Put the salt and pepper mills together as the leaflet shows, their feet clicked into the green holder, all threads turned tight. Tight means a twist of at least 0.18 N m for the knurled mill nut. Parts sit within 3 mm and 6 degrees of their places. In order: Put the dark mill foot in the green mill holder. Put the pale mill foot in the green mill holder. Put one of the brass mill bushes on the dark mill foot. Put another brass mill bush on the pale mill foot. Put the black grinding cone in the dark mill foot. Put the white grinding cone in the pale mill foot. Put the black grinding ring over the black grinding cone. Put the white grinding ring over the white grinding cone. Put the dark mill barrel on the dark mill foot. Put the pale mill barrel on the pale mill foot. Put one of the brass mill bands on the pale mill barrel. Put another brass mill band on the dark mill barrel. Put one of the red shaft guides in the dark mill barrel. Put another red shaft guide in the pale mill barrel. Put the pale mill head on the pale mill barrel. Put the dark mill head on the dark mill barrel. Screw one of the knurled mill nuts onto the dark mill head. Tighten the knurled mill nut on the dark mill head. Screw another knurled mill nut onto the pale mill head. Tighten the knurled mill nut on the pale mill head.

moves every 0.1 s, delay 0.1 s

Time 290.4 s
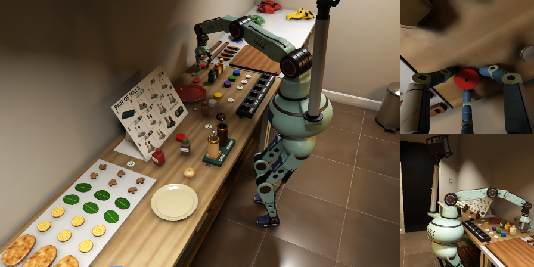C539 R505764763500600500400500491051t500468647i529516647m470517646e557675698

Rt500505500i495498500m504498500
Rt500505500i495498500m504498500
Rt500503499i497498499m503498499
Rt500506498i492495497m508495497
R500498500t500510496i487492494m514492495
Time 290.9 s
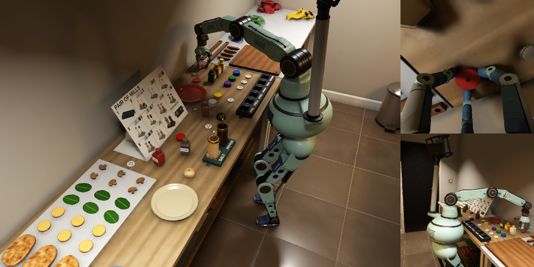C539 R505764763500600501400500491046t500471647i527516647m472516647e557675698

R500486500500499500500t500511496i486491494m514492495
R500472499500498500500
R501459496499497500500i487492495
R501451492499496500500
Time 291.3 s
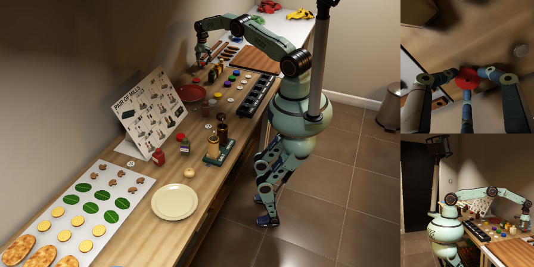C539 R505756762500600500401500489043t500472647i526515646m473515646e558668697

R502454479500496500500
R503463465500496499500
R504476454500496499500
R504488449500497500500
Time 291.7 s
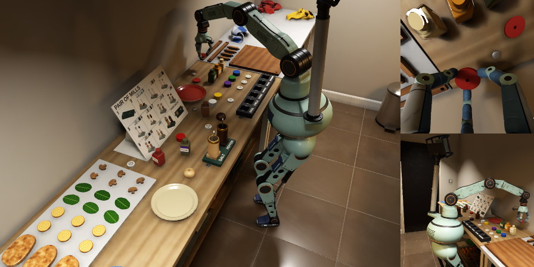C539 R506738751500600501401500483043t500472647i526515646m473515646e561646686

R504492446499497500500
R504493445499496499500
R504494445499496499500
R505494445499497499500
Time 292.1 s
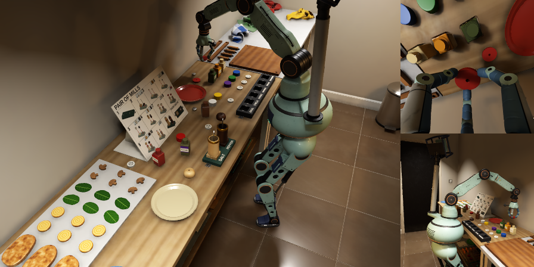C539 R508734727500600501402500478043t500472647i526515646m473515646e564630672

R505494446499497500500
R504494447500496500500
R504494446500496499500
R505494447499496499500
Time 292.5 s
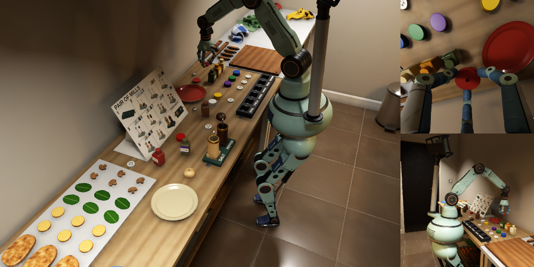C539 R510732703500600501404500473043t500472647i526515646m473515646e568620658

R505494446499496500500
R504494447499497500500
R504494445499497500500
R504494447499496500500
